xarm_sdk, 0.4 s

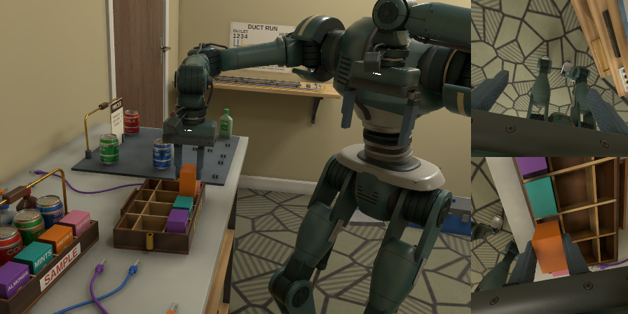R 510 -178 933, 1 1 -100, 70 -72 0, 35. L 322 145 1092, 0 0 -100, 0 -100 0, 110. Base. Camera 1029 528 1304, -64 -68 -35, -75 66 6
right.set_servo_cartesian([510.2, -177.8, 933.0, 179.9, -1.0, 44.3])
right.set_gripper_position(272)
left.set_servo_cartesian([321.5, 145.1, 1092.2, 179.9, 0.0, 0.1])
left.set_gripper_position(850)
base.move(0.0, 0.0, 0.0)

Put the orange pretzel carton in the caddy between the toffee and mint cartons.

right.set_servo_cartesian([511.1, -178.7, 908.1, 179.9, -1.1, 44.3])
right.set_gripper_position(254)
left.set_servo_cartesian([321.3, 145.2, 1092.2, 179.9, 0.0, 0.1])
